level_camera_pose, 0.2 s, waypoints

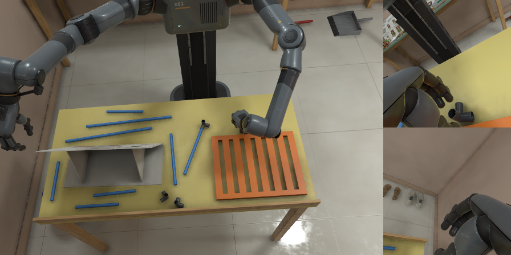R -562 831 462, 0 100 0, -37 0 -93, 31, tips 17 23 123, 26 71 125, 6 71 124, -13 40 67. L 145 1217 704, 0 100 1, 36 1 -93, 34, tips 17 -21 123, 26 -72 125, 6 -72 124, -13 -40 67. Base. Camera 2051, -5 86 50, 100 6 0
R360708366500600500463500407031t500500500i500500500m500500500r500500500 L536804426500600501536501407034t500500500i500500500m500500500r500500500 B500500500

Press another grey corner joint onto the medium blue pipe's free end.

R360708366501600500463500407031t500501500 L536807426500600501536500407034m500501500
